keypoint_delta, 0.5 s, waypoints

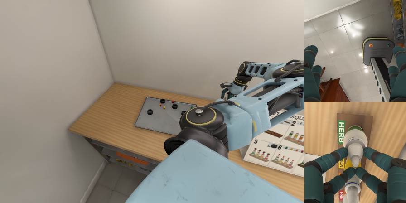R 485 458 477, 0 100 0, 7 0 100, 21, tips 19 -18 131, 19 19 131, -19 7 130, -19 -7 130. L -527 360 -126, 0 100 0, 58 0 81, 112, tips 19 66 131, 19 -66 131, -19 -66 131, -19 66 131. Base. Head -54 44. Camera 625, 0 70 72, 100 0 0

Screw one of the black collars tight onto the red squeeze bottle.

R464464498505499478494499522t500489500i500510500m500521500r500479500 L500500500 E501500
